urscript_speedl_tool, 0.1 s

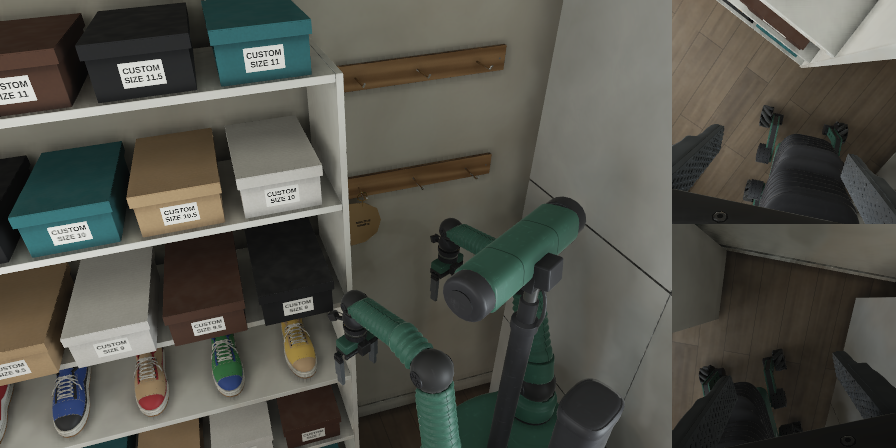R 314 1184 1301, -1 100 2, 78 0 62, 90. L 2 1188 980, 0 100 0, 78 0 62, 110. Camera 2169, -3 56 83, 100 5 0

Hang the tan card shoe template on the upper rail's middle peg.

speedl(in_tool([0.091, -0.062, -0.111, -0.12, 0.66, 0.14]), a=5) # right
rq_move(111) # right
speedl(in_tool([0.000, 0.000, 0.000, 0.00, 0.00, 0.00]), a=5) # left
rq_move(0) # left
